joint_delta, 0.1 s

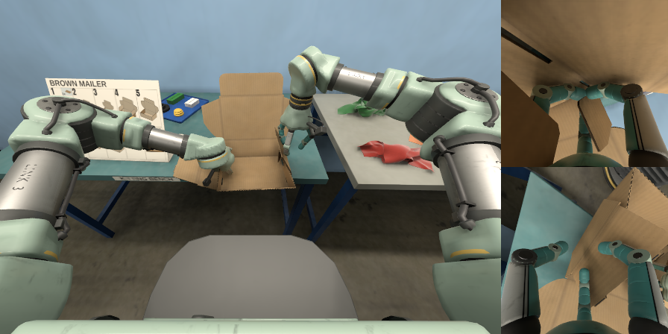R joints 99 27 -91 86 -120 115 108, 544 -137 118, 0 0 -100, -5 100 0, 51, tips 0 -36 146, 28 16 146, -28 16 146. L joints 97 27 -115 114 -159 85 170, 570 104 14, 62 1 -78, -4 100 -2, 0, tips 0 10 132, 4 -3 131, -5 -2 132. Torso joints 256. Base. Head 0 47. Camera 102 0 491, 68 0 -73, 0 -100 0

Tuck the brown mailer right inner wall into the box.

R468482503500487477529521t500498500i510506501m485509502 L486491481498456513522516t500481485i480511477m524513475
